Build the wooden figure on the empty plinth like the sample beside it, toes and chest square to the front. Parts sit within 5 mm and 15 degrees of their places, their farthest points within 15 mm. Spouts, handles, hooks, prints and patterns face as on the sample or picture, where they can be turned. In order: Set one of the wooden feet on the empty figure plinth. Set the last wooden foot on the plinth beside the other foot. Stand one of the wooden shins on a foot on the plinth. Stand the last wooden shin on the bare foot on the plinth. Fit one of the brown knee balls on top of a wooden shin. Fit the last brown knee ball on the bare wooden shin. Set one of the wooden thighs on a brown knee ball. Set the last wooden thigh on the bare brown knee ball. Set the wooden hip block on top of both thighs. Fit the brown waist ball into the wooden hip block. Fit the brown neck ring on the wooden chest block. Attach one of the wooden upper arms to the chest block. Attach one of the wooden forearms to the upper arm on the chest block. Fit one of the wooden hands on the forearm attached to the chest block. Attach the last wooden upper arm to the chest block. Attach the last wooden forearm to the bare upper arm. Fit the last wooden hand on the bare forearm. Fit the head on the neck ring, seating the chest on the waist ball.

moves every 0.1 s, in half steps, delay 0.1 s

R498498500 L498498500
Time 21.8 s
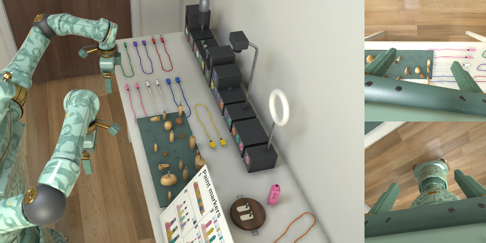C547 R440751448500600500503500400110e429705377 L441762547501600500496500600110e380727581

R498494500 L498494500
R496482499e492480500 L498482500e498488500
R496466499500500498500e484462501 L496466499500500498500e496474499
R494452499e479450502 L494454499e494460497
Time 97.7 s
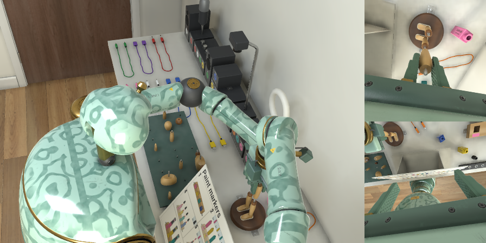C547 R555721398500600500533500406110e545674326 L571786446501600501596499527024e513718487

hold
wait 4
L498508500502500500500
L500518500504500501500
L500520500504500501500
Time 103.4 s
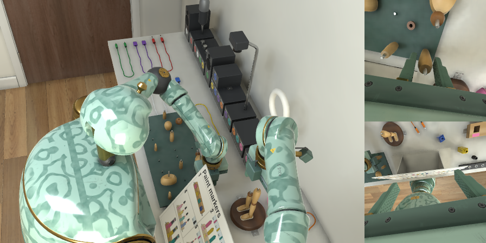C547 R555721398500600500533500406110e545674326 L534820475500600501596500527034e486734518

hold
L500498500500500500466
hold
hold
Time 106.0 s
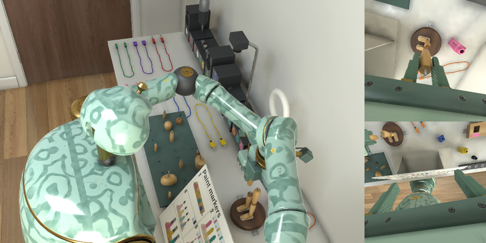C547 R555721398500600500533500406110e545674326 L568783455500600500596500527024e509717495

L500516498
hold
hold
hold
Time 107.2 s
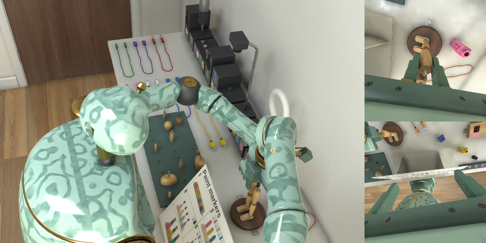C547 R555720398500600500533500406110e545674326 L568793455499600501596501527024e510723492

hold
hold
L498506500
L498500502500500500510
L500498500
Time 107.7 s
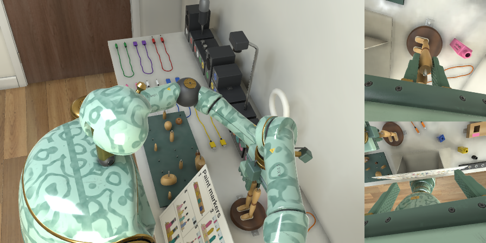C547 R555721398500600500533500406110e545674326 L568794455499600501596501527029e510723493

L500494500
L498486500
L498474500
L500452500e502464500
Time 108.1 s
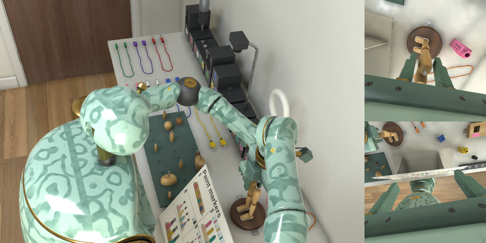C547 R555720398500600500533500406110e545674326 L568792455499600501596500527034e510721493

L500436500
L491436502500496500500
L480448506500488502511
L467466514500480502500
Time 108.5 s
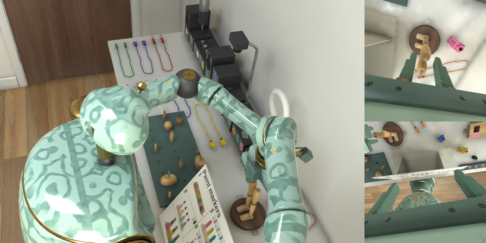C547 R555721397500600500533500406110e545674326 L567780455499600501596500529039e509712495

L456480518500472500500
L445488522500468500500
L438488525500464500500
L438488525500462500500
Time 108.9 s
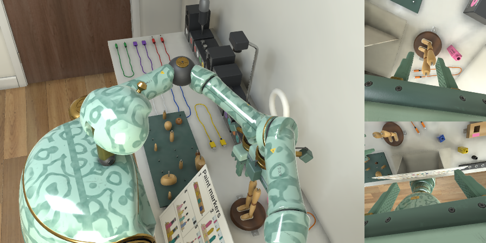C547 R555721398500600500533500406110e545674326 L557775459499600501587500549045e501707505

L438488525500462500500
L436488524500462502500
L436486524500462502500
L436486524500462500500
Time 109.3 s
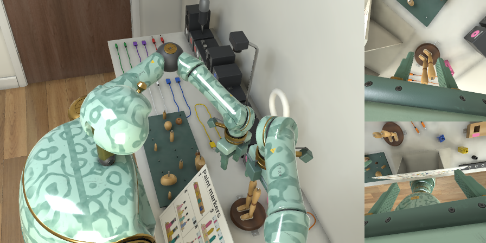C547 R555721398500600500533500406110e545674326 L544773464500600500570500571045e492702514

L436488524500462500500
L436496524500462502500
L438506525500462502500
L438522526502462500500
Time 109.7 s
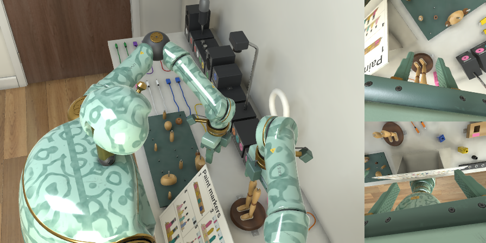C547 R555721398500600500533500406110e545674326 L531771470500600500547500588045e481699521

L436538524502462500500
L436550524500462500500
L438558525500462500500
L438564525500464500500
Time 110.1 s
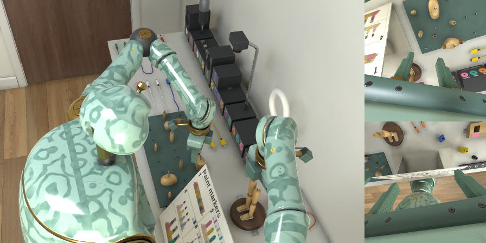C547 R555721398500600500533500406110e545674326 L517780475501600500520500598045e471703527

L438568523500464500500
L437572522500464500500
L441574521500464500500e449558519
L452570517500470500500
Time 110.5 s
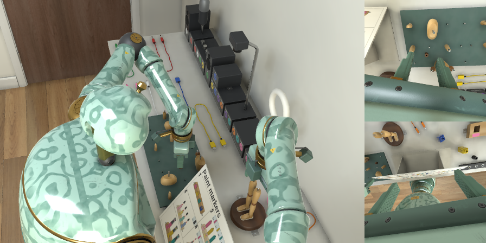C547 R555721398500600500533500406110e545674326 L504796480501600500493500600045e460714532

L465562513500480500500e470546506
L480548506500490500500e483536503
L491532502e494528499
hold
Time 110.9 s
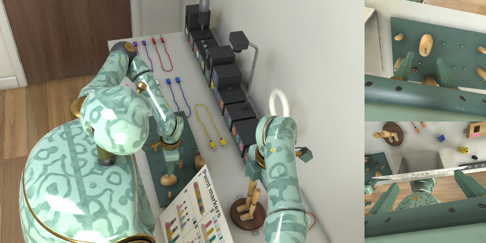C547 R555720398500600500533500406110e545674326 L498808483501600500480500598045e456722533

L500502500
hold
hold
L502510500
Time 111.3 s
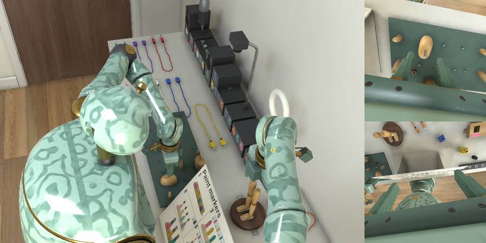C547 R555720398500600500533500406110e545674326 L498809483501600500480500598045e456722533

L502526500
L500548500
L500562500
L500562500
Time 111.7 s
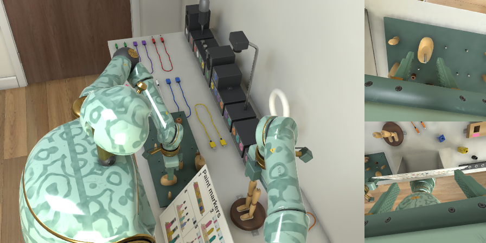C547 R555721398500600500533500406110e545674326 L498819483500600500480500598045e459727532

L500552500
L498538500
L498524500
L500510498
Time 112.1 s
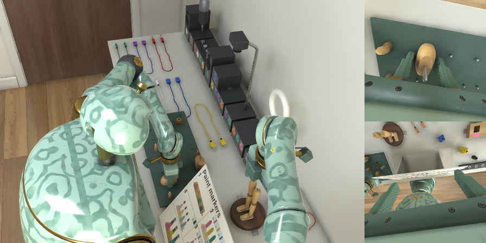C547 R555721398500600500533500406110e545674326 L498828483500600500480500598045e461732530

hold
hold
L500500500500500500460
L500500500500500500460
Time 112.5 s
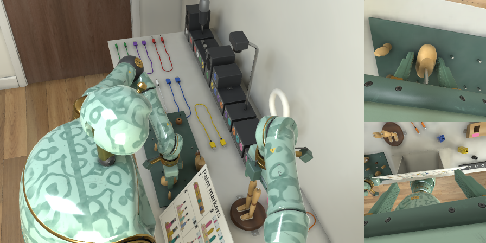C547 R555721398500600500533500406110e545674326 L498828483500600500480500598033e462732530

L498500500500500500490
L498500500500500500490
L498498500500500500490
L498488500
L500474500
L505450497500504500500
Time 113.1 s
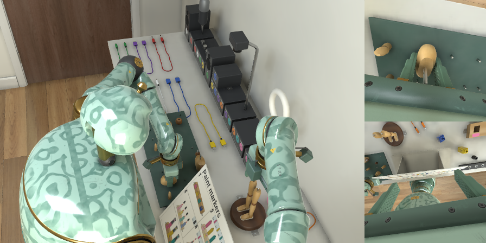C547 R555721398500600500533500406110e545674326 L498826483501600500480500598032e461731530

L513430494500508500500
L525414489500516500500
L534406484502522500500e525444499
L540400481502524500500e529444496
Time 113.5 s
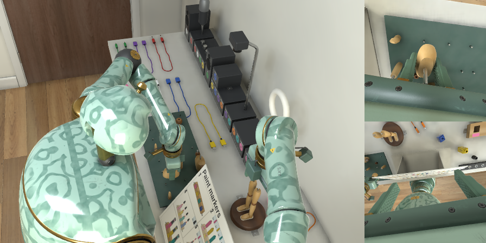C547 R555721398500600500533500406110e545674326 L502811481501600500489500599032e462722531

L542400482500524502500e530442492
L543404480500526502500e531446490
L547406479500528500500e536448483
L552410476500532500500
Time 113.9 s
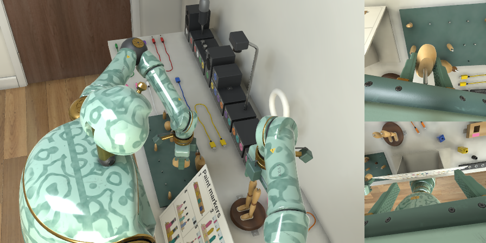C547 R555720398500600500533500406110e545674326 L511789477501600501508499600032e468710529

L558414475500534500500
L562418474500536500500
L561424471500538500500
L561438469500538500500
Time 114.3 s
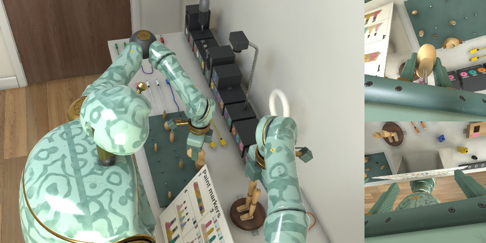C547 R555721398500600500533500406110e545674326 L524771472501600500533499594032e478700523

L563456472500536500500
L563478472500536500500
L563492472500538498500
L563502472500538498500
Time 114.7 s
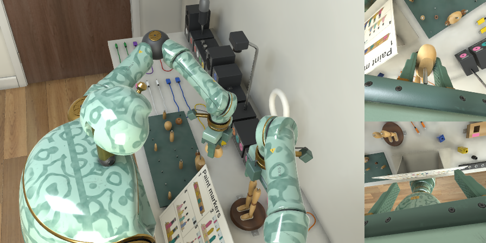C547 R555721398500600500533500406110e545674326 L537763465500600500558500581032e489699515

L563504472500538498500
L561506471500538498500
L561506471500536498500
L563504472500536498500
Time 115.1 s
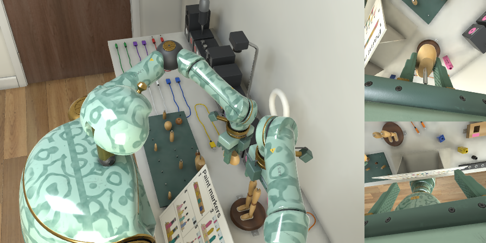C547 R555721398500600500533500406110e545674326 L551764459500600501579499561032e499703506

L563504472500538500500
L560506473500536500500
L556506476500532498500
L542514482501526496500
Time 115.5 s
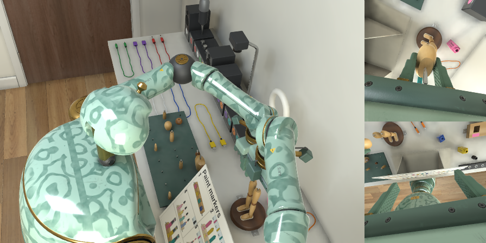C547 R555721398500600500533500406110e545674326 L564764453499600500593500538032e508707495

L529522487500518498500
L516526493500510498500
L506526499
L500516500
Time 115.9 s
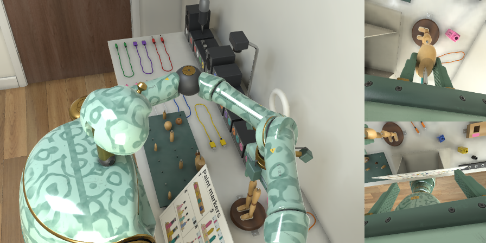C547 R555721398500600500533500406110e545674326 L570769450500600501596499526032e511712492

hold
hold
hold
L498510500500498500500
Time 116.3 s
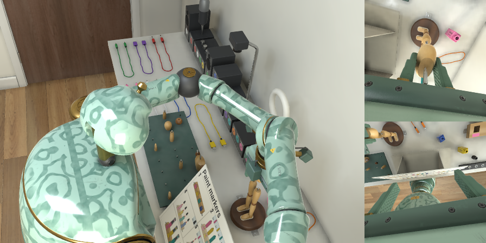C547 R555721398500600500533500406110e545674326 L570770450501600501596499527032e511712492

L498522498500496500500
L498538498500496500500
L498544498500496500500
L498536500
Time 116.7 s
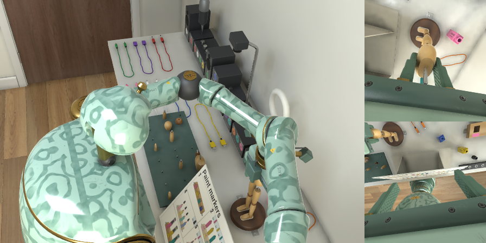C547 R555721398500600500533500406110e545674326 L570778450500600501596499529032e511717491

L498524500
L500520500
L500520500
L498520500
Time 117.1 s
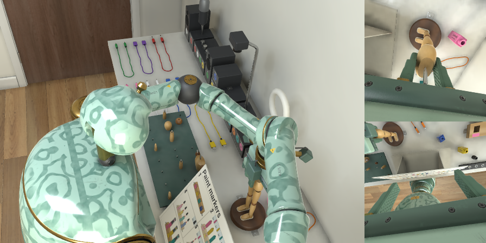C547 R555720398500600500533500406110e545674326 L570782450501600501596499529033e511720491

L498524500
hold
L498512502
hold
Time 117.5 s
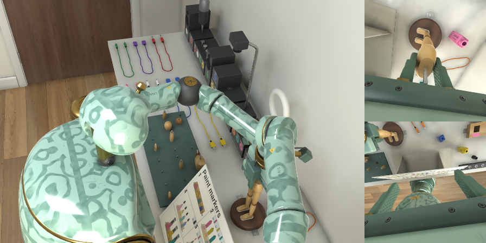C547 R555720397500600500533500406110e545674326 L570784450501600501596499529032e511721491

hold
L500504502
L500500502500500502510
L500498500
hold
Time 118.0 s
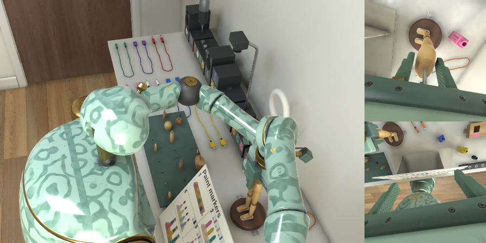C547 R555721398500600500533500406110e545674326 L570784450500600501596500529042e511721491

L498496500
L498496502
L500488502
L500474500
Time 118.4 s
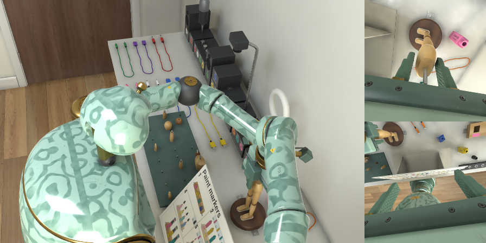C547 R555721398500600500533500406110e545674326 L570783450500600501596500529042e511720491

L498452498
L498436500
L497430504
L495436507
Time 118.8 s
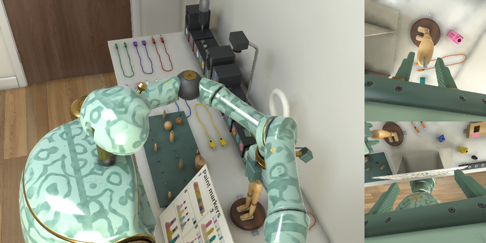C547 R555721398500600500533500406110e545674326 L570771450500600500596499530042e511713492

L488460520
L478490539
L466514559
L457530573
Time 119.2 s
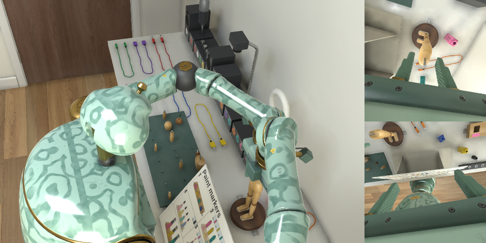C547 R555721397500600500533500406110e545674326 L565767458500600501596499530042e506711499

L452536580
L451540582
L451540584
L451540584500502500497
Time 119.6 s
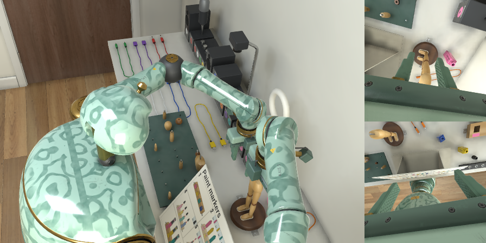C547 R555721398500600500533500406110e545674326 L555776476501600500596499529042e494716514

L451538584
L451538584e436516545
L449540584
L451538584
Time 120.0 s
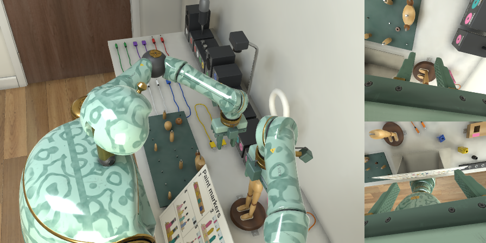C547 R555721398500600500533500406110e545674326 L544784494501600500596499529039e479721524

L451540584
L451538584
L451538584
L451538584500502500500
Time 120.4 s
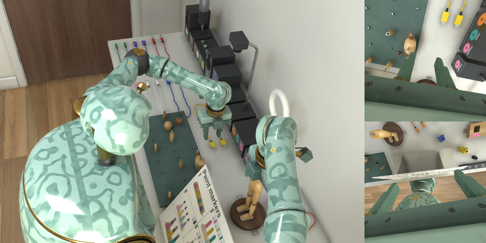C547 R555720398500600500533500406110e545674326 L534793513501600500596499528039e465725530

L451540584
L451540584
L451540584
L451538584
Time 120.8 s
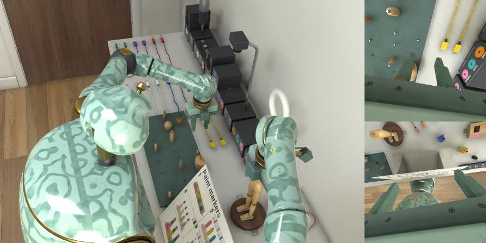C547 R555721398500600500533500406110e545674326 L523802531500600500596500528039e453728533

L451538584
L451538584
L451538584e479502502
L454540581
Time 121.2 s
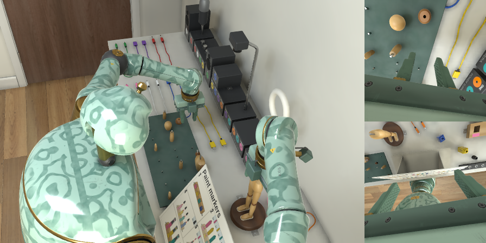C547 R555721398500600500533500406110e545674326 L512811550500600500596500527039e447729533

L463540564
L473540544
L487534524
L494526509
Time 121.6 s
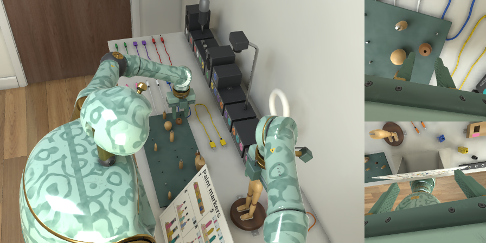C547 R555720398500600500533500406110e545674326 L506819560500600500596500528039e448732533

L498514500
L500504498
hold
L500498500500502500500
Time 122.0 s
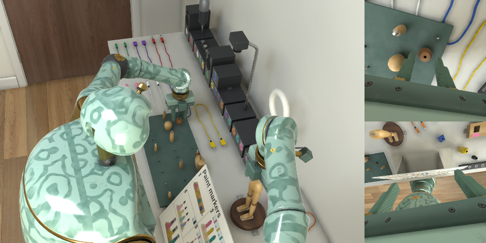C547 R555720398500600500533500406110e545674326 L506821560500600501596500527039e448733532

hold
hold
L498506500
L498514500
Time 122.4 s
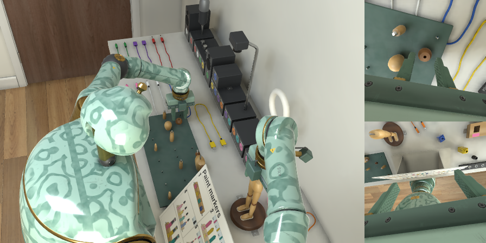C547 R555721398500600500533500406110e545674326 L506822561500600501596500527039e448733532

L498520502
L498524502
L498522500
L500516498
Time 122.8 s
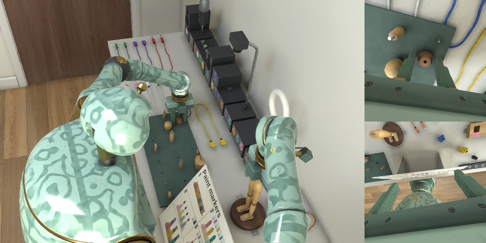C547 R555721398500600500533500406110e545674326 L506826561500600500596500527039e450736532

L500508500
hold
hold
L498498498500500498461
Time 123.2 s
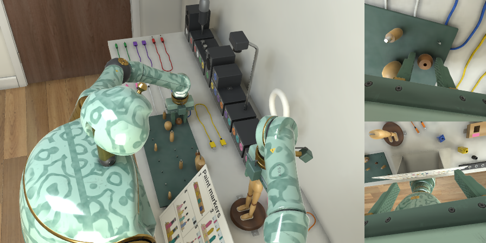C547 R555721398500600500533500406110e545674326 L506828561500600500596500527039e451736531

hold
L500498500
hold
L500496500
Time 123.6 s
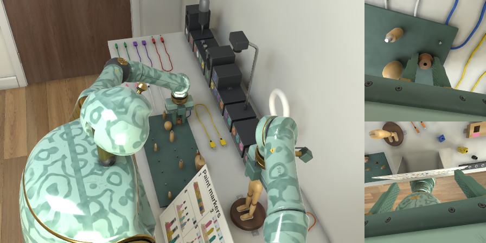C547 R555721398500600500533500406110e545674326 L506827561501600501596499527028e450736532

L498488500
L501474496
L509456483
L519444467
